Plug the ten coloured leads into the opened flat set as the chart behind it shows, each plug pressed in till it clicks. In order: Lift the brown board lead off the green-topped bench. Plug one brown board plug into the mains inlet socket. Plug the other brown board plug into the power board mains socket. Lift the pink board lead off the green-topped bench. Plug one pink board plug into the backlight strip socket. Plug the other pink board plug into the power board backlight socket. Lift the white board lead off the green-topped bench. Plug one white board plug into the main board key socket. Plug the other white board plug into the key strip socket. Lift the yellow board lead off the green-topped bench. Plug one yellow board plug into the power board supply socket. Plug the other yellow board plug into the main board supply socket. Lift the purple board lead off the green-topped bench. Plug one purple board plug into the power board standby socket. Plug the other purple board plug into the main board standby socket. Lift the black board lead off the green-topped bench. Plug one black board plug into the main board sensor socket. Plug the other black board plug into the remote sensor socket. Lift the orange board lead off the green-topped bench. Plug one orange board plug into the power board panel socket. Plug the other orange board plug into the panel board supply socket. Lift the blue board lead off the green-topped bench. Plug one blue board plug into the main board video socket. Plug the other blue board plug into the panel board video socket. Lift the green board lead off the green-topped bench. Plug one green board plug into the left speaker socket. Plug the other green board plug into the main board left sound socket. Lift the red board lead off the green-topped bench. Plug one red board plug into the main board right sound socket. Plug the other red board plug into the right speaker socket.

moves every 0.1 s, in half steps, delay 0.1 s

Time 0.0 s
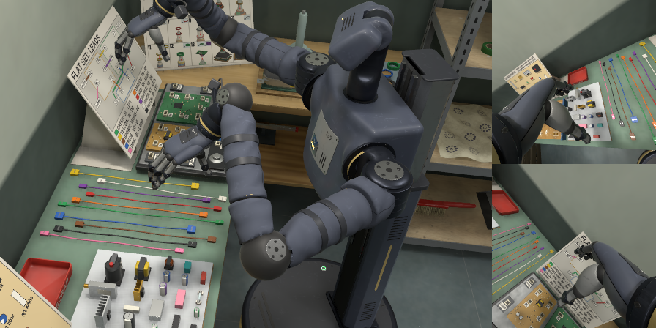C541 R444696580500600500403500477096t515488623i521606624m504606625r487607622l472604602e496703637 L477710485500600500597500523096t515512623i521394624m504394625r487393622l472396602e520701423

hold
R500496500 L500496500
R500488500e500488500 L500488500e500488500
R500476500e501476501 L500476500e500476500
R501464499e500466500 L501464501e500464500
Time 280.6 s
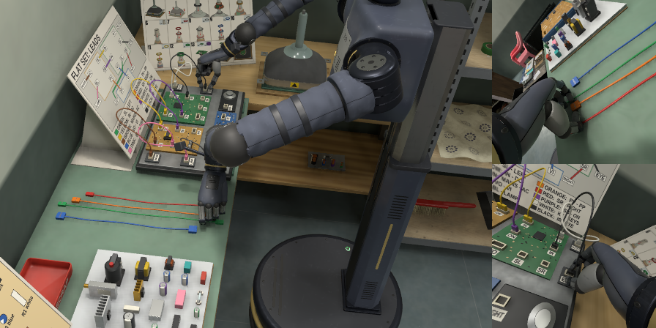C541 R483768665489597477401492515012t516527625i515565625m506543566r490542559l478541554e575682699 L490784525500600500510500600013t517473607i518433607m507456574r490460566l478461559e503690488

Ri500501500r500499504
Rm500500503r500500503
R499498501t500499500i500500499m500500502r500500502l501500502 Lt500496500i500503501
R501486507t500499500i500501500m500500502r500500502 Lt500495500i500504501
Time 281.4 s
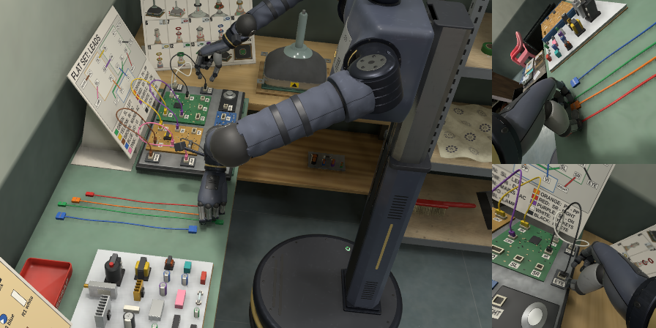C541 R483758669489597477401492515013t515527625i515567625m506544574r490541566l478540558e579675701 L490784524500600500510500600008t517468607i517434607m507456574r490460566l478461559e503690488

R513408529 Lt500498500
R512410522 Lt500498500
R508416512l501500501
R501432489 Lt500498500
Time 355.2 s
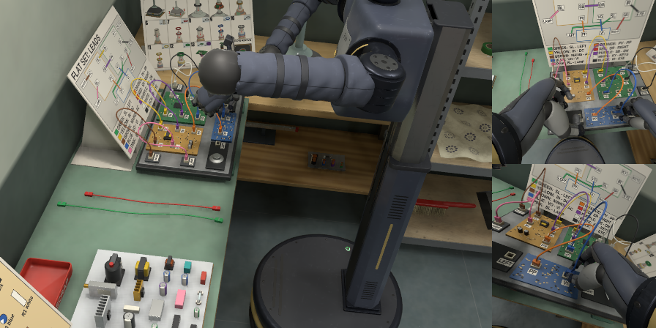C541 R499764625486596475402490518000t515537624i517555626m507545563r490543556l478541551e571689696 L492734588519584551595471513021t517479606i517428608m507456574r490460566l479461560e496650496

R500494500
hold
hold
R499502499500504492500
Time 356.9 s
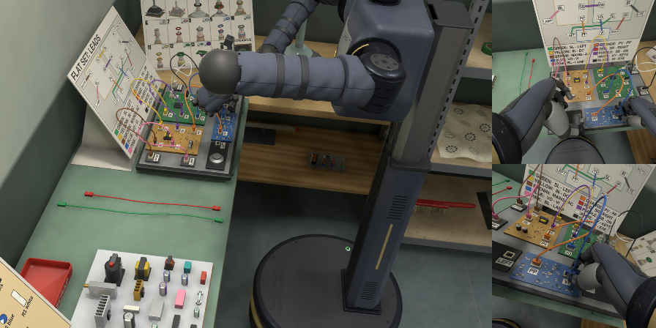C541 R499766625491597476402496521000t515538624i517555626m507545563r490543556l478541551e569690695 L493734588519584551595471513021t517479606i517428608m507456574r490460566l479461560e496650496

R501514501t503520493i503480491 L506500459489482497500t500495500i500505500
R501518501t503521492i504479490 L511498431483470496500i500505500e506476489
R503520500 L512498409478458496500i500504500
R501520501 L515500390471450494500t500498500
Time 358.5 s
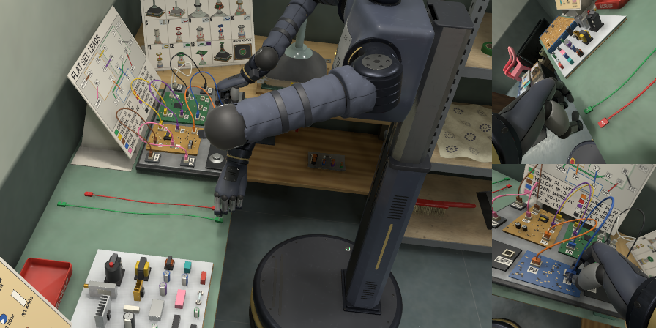C541 R499767625491597475402496521000t515538624i516555625m507545563r490543556l478541551e568690695 L501773519500600500526500596010t517471606i517435608m506456574r490460566l478460560e501678483

L500524500
hold
hold
hold
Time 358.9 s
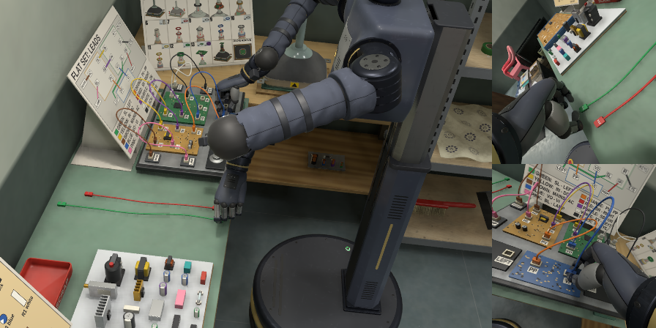C541 R499767625491597475402496521000t515538624i516555625m507545563r490543556l478541551e568690695 L501776519500600500527500596010t517471606i517435608m506456574r490460566l478460560e502681483

hold
hold
L499500501
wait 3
Rt502511496i502489496 L496514501499496499500
Rt500499500i500499500 L494526503499494499500
Rt500498500i500501500 L497530503
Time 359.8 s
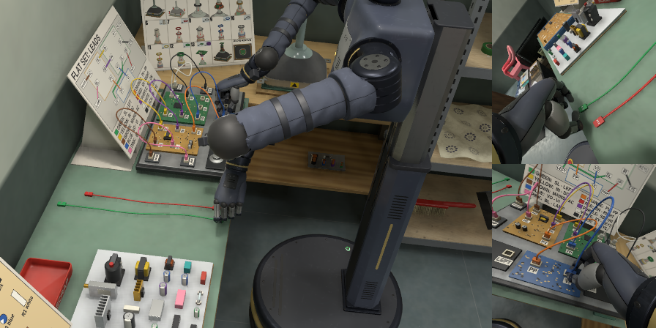C541 R499767625491597475402496521000t515538624i516555625m507545563r490543556l478541551e568690695 L501778520500600500525500597010t517471606i517435608m506456574r490460566l478460560e502683484

Rt500498500i500503500 L500530500500498500500
Rt500497500i499503500 L501522499
Rt500493500i499508500m500500502r500499502l500499501 L500512500
Rt500492500i499509499m500497504r500500504l501497503 L500506500
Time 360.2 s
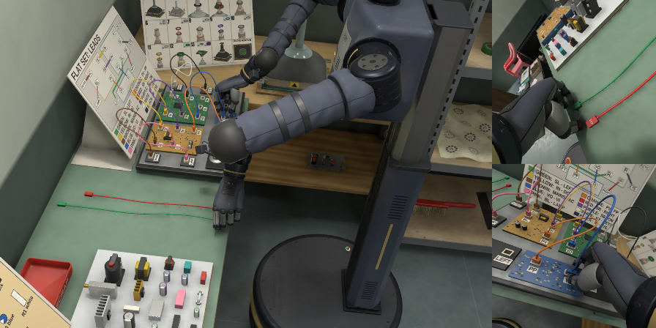C541 R499768625491597476402497521003t514534624i516559626m507545563r490543556l478541551e568690695 L501784520500600499523501597010t517471606i517435608m506456574r490460566l478460560e502686485

R500500500t500495500i499506499m500499507r500499504l500498505
Ri500502500m500500504
Rt501500500m500500503r500497504l500500502
R500498500t501499500i500500501m500500502r500498504l501500502 Lt500496500i500504500
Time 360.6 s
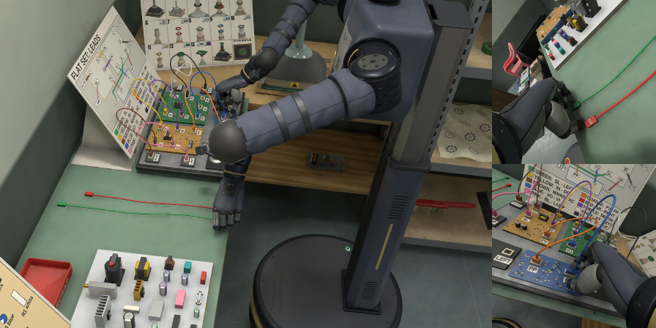C541 R499768625491597476402496521012t514528624i515566625m507543569r490542561l478539556e568690695 L501784520500600499524501597010t517471606i517435608m506456574r490460566l478460560e502686485

R501490504r500499504 Lt500495500
R501480510m500500502l501500502 L500502500i500505500
R502464517m499500502r500500502l500500502 Li500505500
R506452522m499500502
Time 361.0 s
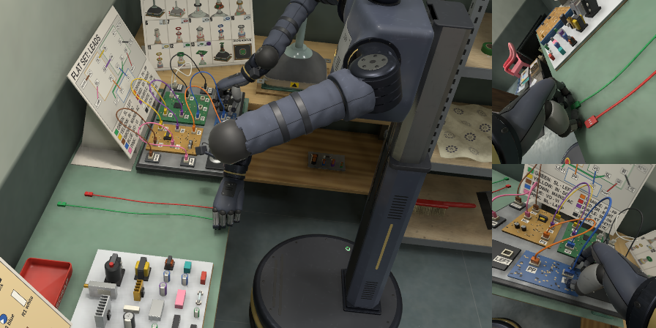C541 R499765627491597476402496521013t515527624i515567626m507543571r490540565l479539558e569687696 L501784520500600499524501597004t517467606i518439607m506456574r490460566l478460560e502686485

R507442523m500500502 Lt500498500i500504500
R506434522m500500502 Lt500501500i500501500
R506430522m500501502 Lt501499499i501502499m500500499r500500498l500500498
R509432522 Lt501496497i501504497m500500497r500500497
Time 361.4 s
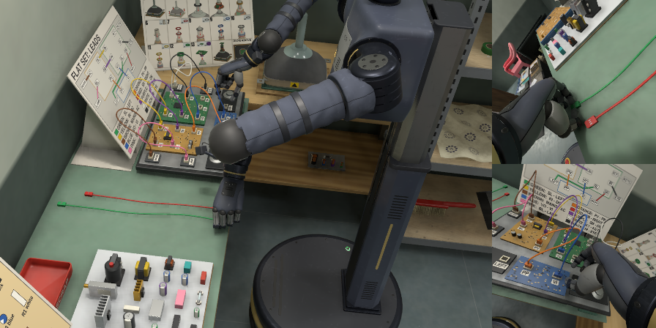C541 R501752632491597476402496521013t515527624i515567626m506543573r490540566l479539559e575677700 L501784520500600499524501597002t517467606i518442608m506456574r490460566l478460560e502686485

R508436517 Lr500500497l501500497
R505440512 Lt500495498i500506498m500500497r500500497
R500446503 Lm500500497r500500497l501499498
R495456491 Lm500500497r500500497l501499498
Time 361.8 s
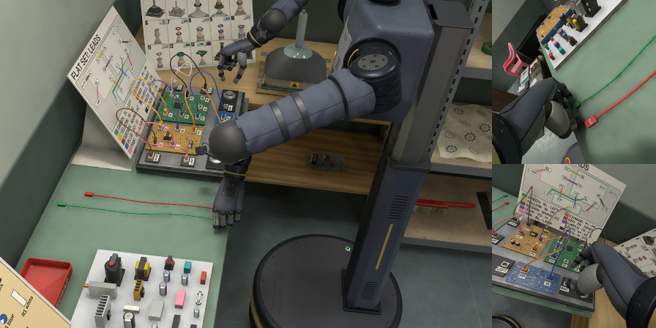C541 R502738635491597476402496521013t515527624i515567626m506544574r490540566l479539559e580670702 L501784520500600499524501597001t518466606i518442607m506456570r490460562l479460556e502686485

R487466477499498499500 L500500500m500500497r500500497l500500498
R482476465 L500496500i501505498m500500497l500500498
R476486452497498500500 L500492500m500500497r500499497l500500498
R472494445497498500500e436530482 L500486500
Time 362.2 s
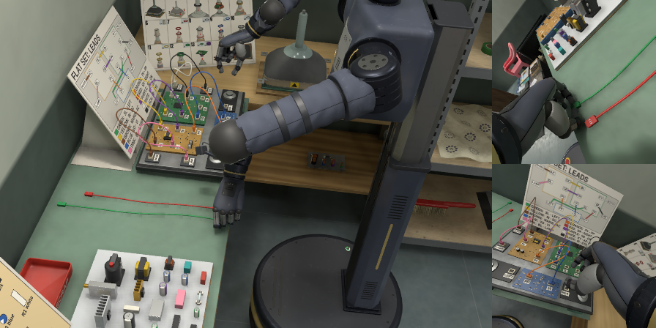C541 R499731629492596475402497520013t515527624i515567626m506544574r490540566l479539559e573673701 L501784520500600499524500597001t517466606i518443608m507456566r490460559l479460554e502685485

R469498439499498499500 L500480500t501494497i501506497m500500497r500499498l500499498
R470498436499498499500 L500474500
R470500433497496500500 L499462499
R468500435 L500448500m500499499r500499499l500499499
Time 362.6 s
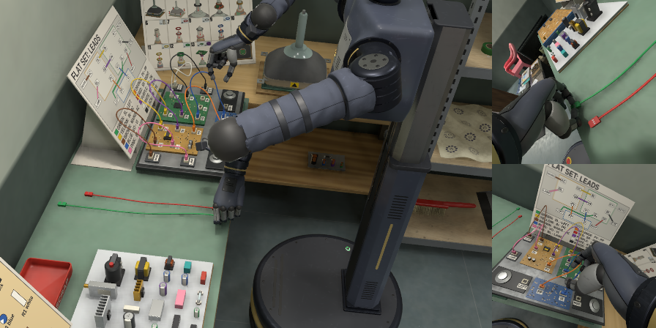C541 R493731616493596473402498518013t515527624i515567626m506544574r490540566l479539559e558681695 L501779520500600500524500597001t518466606i518443608m507456563r490459557l478459552e502681483

R468500435499498501500 L503426500501498501500
R470500436497498500500 L504408499503496506500
R470500436497498500500e437520454 L504394499501494507500
R468500435497498500500 L504388499501494507500
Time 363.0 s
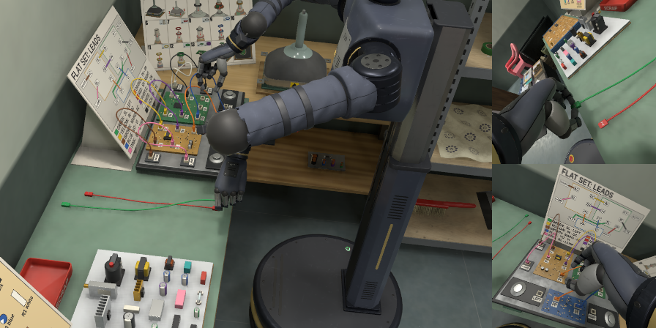C541 R486731602494596471401499516013t515527624i515567626m506544574r490540566l479539559e544687685 L501761520497600501522500598002t518466606i518443608m507455562r490458556l478458551e501670478

R468500435 L504384499500494508500
R470500436497498500500 L504384499500494508500
R470498436497496500500 L506386500501494507500e503390500
R470500436 L506386500501494507500e508372509
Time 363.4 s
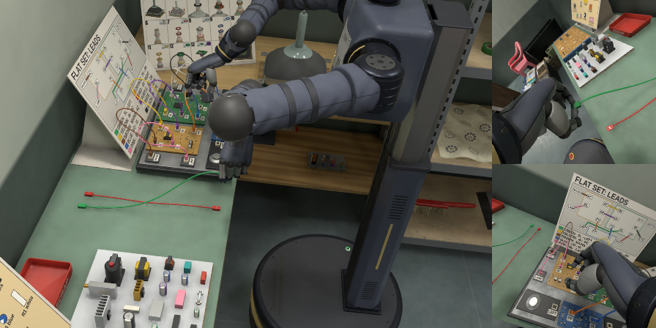C541 R479731587495595469401499514013t515527624i515567626m506544574r490540566l479539559e532691674 L502736519491600501518500598002t518466606i518443608m507455562r490458556l478458551e502653474

R470500436499498501500 L504384502500494508500e520376504
R470500436499498501500 L506384500501494507500e534384499
R470498433497496500500 L504384499501494507500e545384497
R471500435 L501386499501494507500e555390496
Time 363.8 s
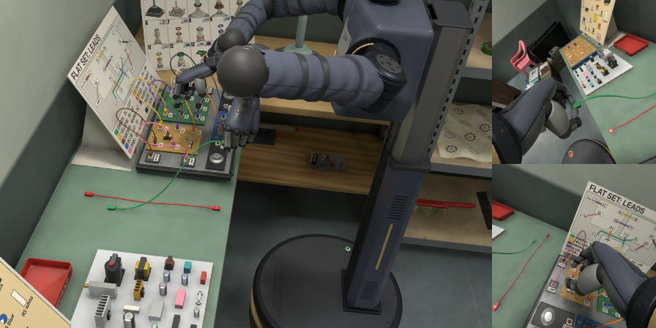C541 R472731573496595468401500512013t515527624i515567626m506544574r490540566l479539559e523693661 L503711520485599502514500599002t518466606i518443608m507455562r490458556l478458551e509627474

R470498436497498500500 L494388503502496509500e561404493
R469498439 L484392506501496510500e564414496
R476500449499498501500 L470396508499496511500e558428502
R484500464499498501500 L454400512501498513500e548446503
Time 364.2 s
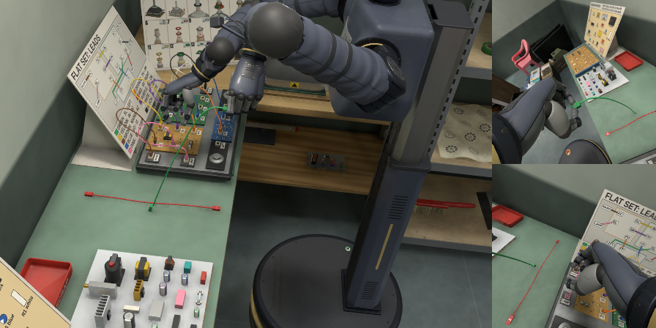C541 R465731559497594467401501511013t515527624i515567626m506544574r490540566l479539559e517694648 L500687520477597502510500599002t518466606i518443608m507455562r490458556l478458551e523608473

R490500480 L445404514502500514500e546448510
R493500490 L440406514501500516500e539456513
L438406515502500517500e526472514
R500500500 L440410514502500517500e516482512
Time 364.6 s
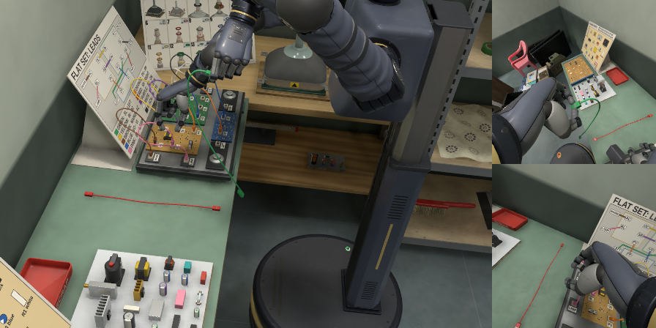C541 R463731555497594466400500510013t515527624i515567626m506544574r490540566l479539559e516694646 L488666523467594503510500600002t518466606i518443608m507455562r490458556l478458551e531599475

L450426510499500514500
L464448508501500510500
L478468506501500507500
L487480504500500506500
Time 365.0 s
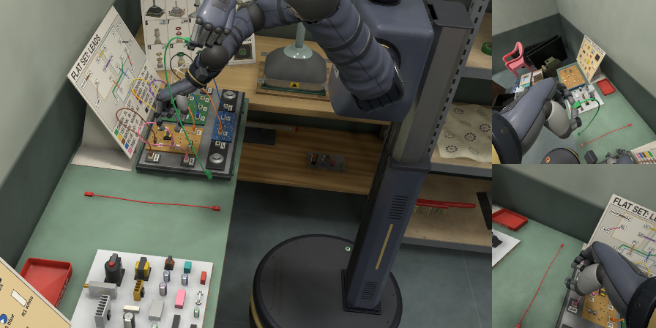C541 R463731555497594466400500510013t515527624i515567626m506544574r490540566l479539559e516694646 L478651525460591504510500600002t518466606i518443608m507455562r490458556l478458551e532597478

hold
hold
hold
L500500500
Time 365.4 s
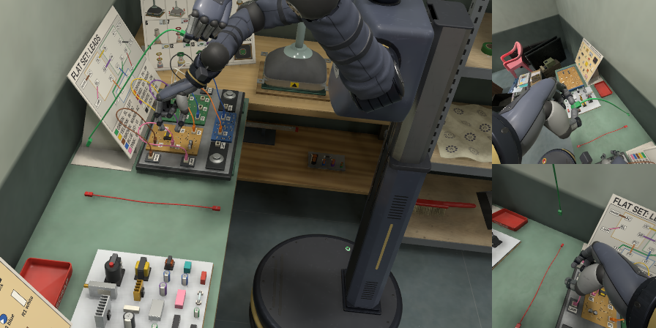C541 R463731555497594466400500510013t515527624i515567626m506544574r490540566l479539559e516694646 L476649525458591504510500600002t518466606i518443608m507455562r490458556l478458551e532597478

hold
hold
Lt500494498i501507496r499499500
hold
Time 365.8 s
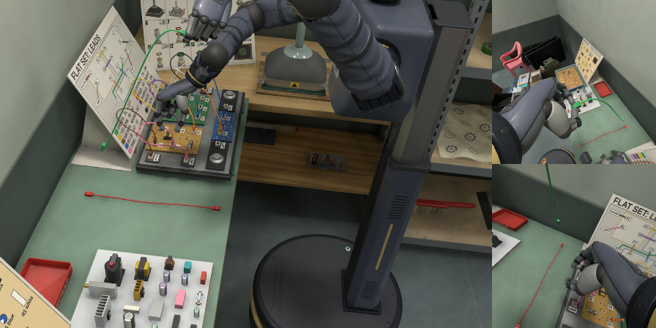C541 R463731555497594466400500510013t515527624i515567626m506544574r490540566l479539559e516694646 L476649525458591504510500600002t518466606i518443608m507455562r490458556l478458551e532597478

hold
hold
hold
hold
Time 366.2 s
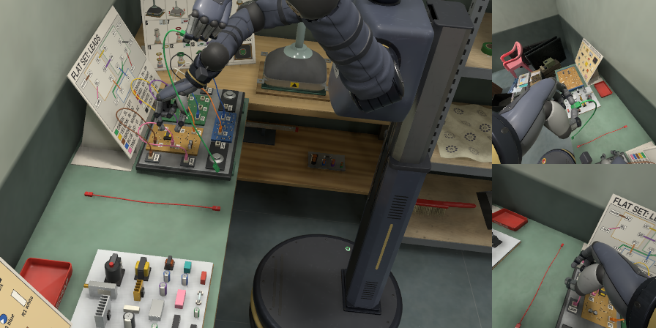C541 R463731555497594466400500510013t515527624i515567626m506544574r490540566l479539559e516694646 L476649525458591504510500600002t517466606i518443608m507455562r490457556l478458551e532597478

hold
hold
hold
hold
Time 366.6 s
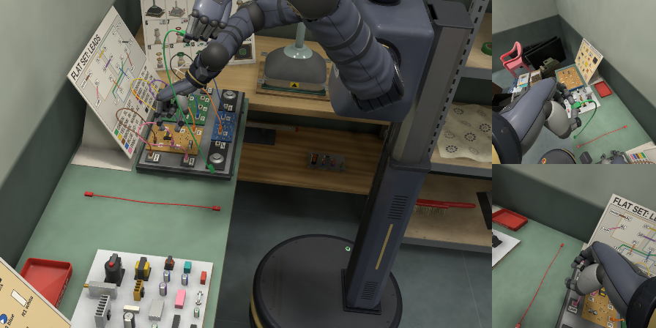C541 R463731555497594466400500510013t515527624i515567626m506544574r490540566l479539559e516694646 L476649525458591504510500600002t517466606i518443608m507455562r490457556l478458551e532597478

hold
hold
hold
hold
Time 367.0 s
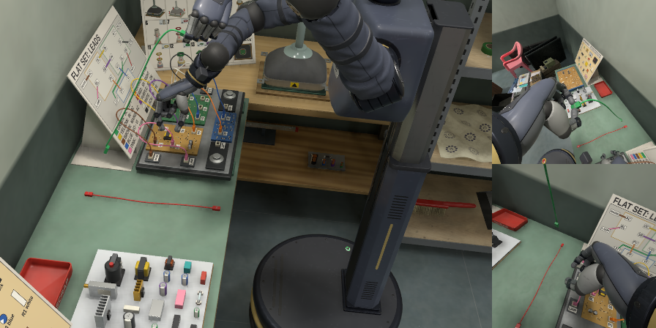C541 R463731555497594466400500510013t515527624i515567626m506544574r490540566l479539559e516694646 L476649525458591504510500600002t517466606i518443608m507455562r490457556l478458551e532597478

hold
hold
hold
hold
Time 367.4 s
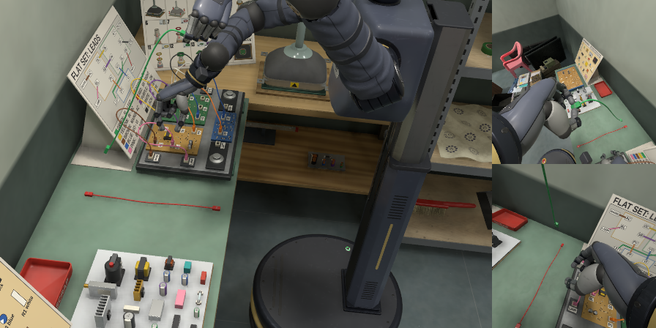C541 R463731555497594466400500510013t515527624i515567626m506544574r490540566l479539559e516694646 L476649525458591504510500600002t517466606i518443608m507455562r490457556l478458551e532597478

hold
hold
hold
hold
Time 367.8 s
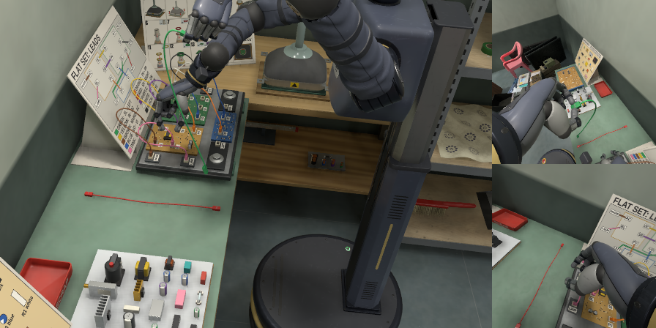C541 R463731555497594466400500510013t515527624i515567626m506544574r490540566l479539559e516694646 L476649525458591504510500600002t517466606i518443608m507455562r490457556l478458551e532597478

hold
hold
hold
hold
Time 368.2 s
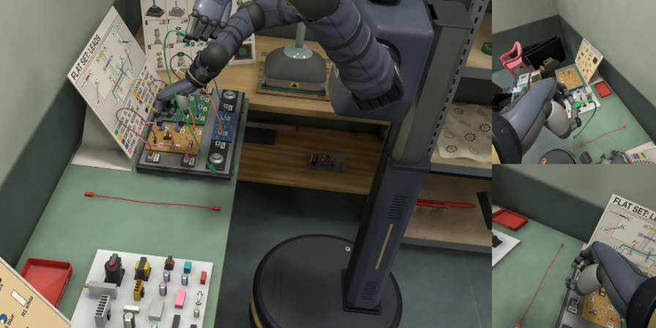C541 R463731555497594466400500510013t515527624i515567626m506544574r490540566l479539559e516694646 L476649525458591504510500600002t517466606i518443608m507455562r490457556l478458551e532597478

hold
hold
hold
hold
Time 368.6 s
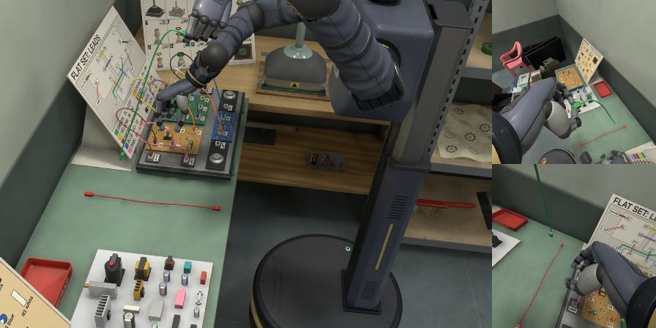C541 R463731555497594466400500510013t515527624i515567626m506544574r490540566l479539559e516694646 L476649525458591504510500600002t517466606i518443608m507455562r490457556l478458551e532597478

hold
hold
hold
hold
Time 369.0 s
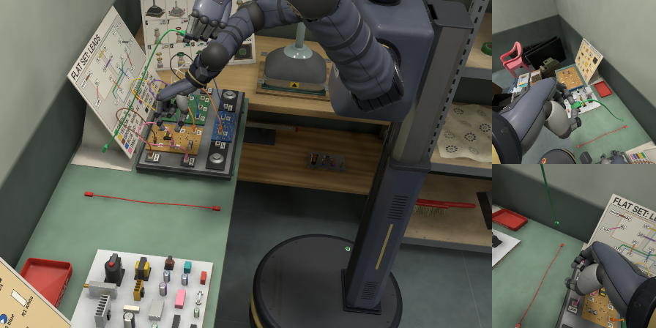C541 R463731555497594466400500510013t515527624i515567626m506544574r490540566l479539559e516694646 L476649525458591504510500600002t517466606i518443608m507455562r490457556l478458551e532597478

hold
hold
hold
hold
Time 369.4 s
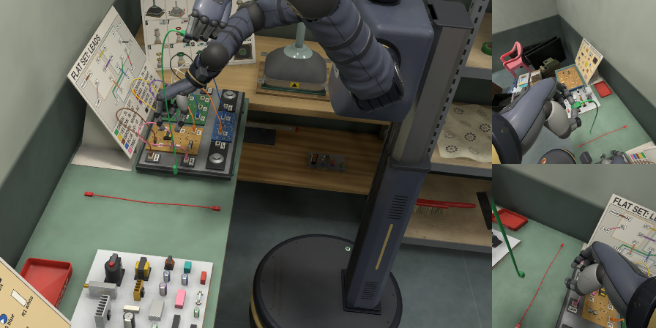C541 R463731555497594466400500510013t515527624i515567626m506544574r490540566l479539559e516694646 L476649525458591504510500600002t517466606i518443608m507455562r490457556l478458551e532597478

hold
hold
hold
hold
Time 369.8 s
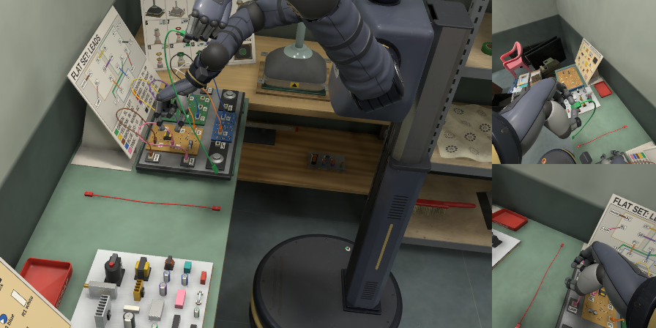C541 R463731555497594466400500510013t515527624i515567626m506544574r490540566l479539559e516694646 L476649525458591504510500600002t517466606i518443608m507455562r490457556l478458551e532597478

hold
hold
hold
hold
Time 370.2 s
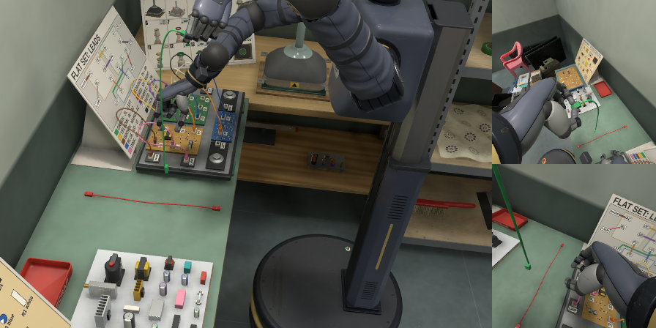C541 R463731555497594466400500510013t515527624i515567626m506544574r490540566l479539559e516694646 L476649525458591504510500600002t517466606i518443608m507455562r490457556l478458551e532597478

hold
hold
hold
hold
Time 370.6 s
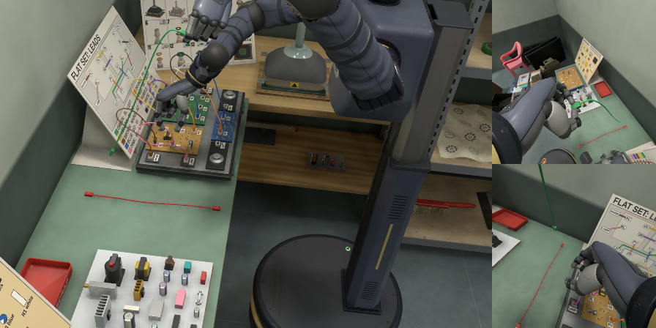C541 R463731555497594466400500510013t515527624i515567626m506544574r490540566l479539559e516694646 L476649525458591504510500600002t517466606i518443608m507455562r490457556l478458551e532597478

hold
hold
hold
hold
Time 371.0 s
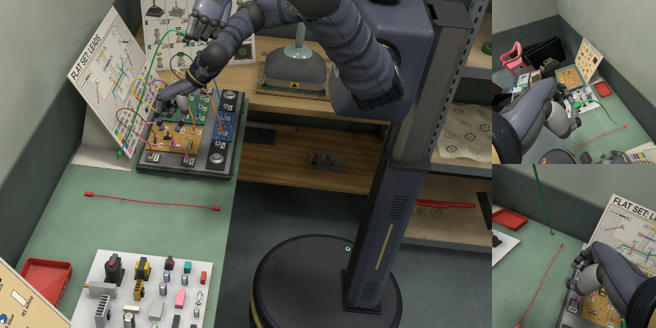C541 R463731555497594466400500510013t515527624i515567626m506544574r490540566l479539559e516694646 L476649525458591504510500600002t517466606i518443608m507455562r490457556l478458551e532597478

hold
hold
hold
hold
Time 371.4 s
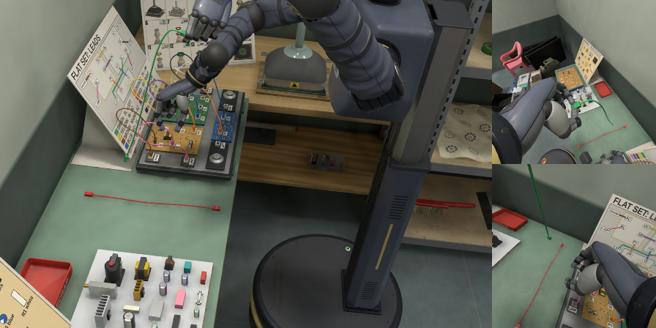C541 R463731555497594466400500510013t515527624i515567626m506544574r490540566l479539559e516694646 L476649525458591504510500600002t517466606i518443608m507455562r490457556l478458551e532597478

hold
hold
hold
hold
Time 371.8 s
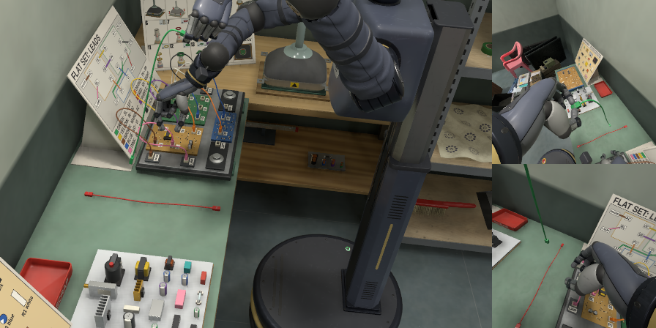C541 R463731555497594466400500510013t515527624i515567626m506544574r490540566l479539559e516694646 L476649525458591504510500600002t517466606i518443608m507455562r490457556l478458551e532597478

hold
hold
hold
hold
